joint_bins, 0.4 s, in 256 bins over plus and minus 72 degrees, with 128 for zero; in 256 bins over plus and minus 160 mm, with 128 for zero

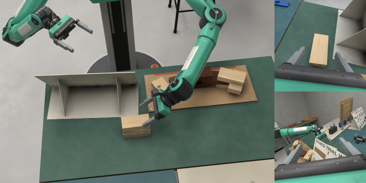R joints 18 42 -6 140 -116 52 5, 506 -164 370, 66 73 -15, 74 -67 -4, 110. L joints 72 25 -81 60 -60 60 -72, 737 57 121, -1 -74 -67, -100 2 -1, 89. Torso joints 669. Base. Camera 1701 -15 1516, -62 3 -79, 12 99 -5

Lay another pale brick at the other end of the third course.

128 128 128 128 128 128 128 255 126 126 128 126 127 126 128 207 128 128 128 128
